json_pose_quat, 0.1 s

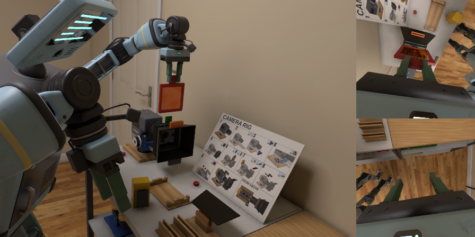R 386 -328 1170, 34 0 -94, 62 -75 22, 70. L 442 390 1278, -2 2 -100, -82 -58 0, 32. Base. Camera 510 -798 1474, -3 96 -29, 100 5 6
{"right": {"position": [0.386, -0.328, 1.170], "rotation": [0.062, 0.923, 0.345, 0.160], "gripper": 0.070}, "left": {"position": [0.442, 0.390, 1.278], "rotation": [0.007, -0.887, 0.461, 0.012], "gripper": 0.032}, "base": [0.000, 0.000, 0.000]}

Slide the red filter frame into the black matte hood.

{"left": {"position": [0.441, 0.391, 1.268], "rotation": [0.006, -0.887, 0.462, 0.013], "gripper": 0.000}}
